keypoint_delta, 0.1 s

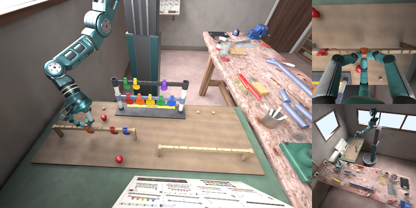R -305 502 383, 1 99 -11, -83 7 55, 7, tips 0 -15 151, 13 8 151, -5 3 147. Base. Camera 612, 0 71 71, 100 -1 0

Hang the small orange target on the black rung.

R500486494495501513507499505t500506497i491495496m501499500 B500500500
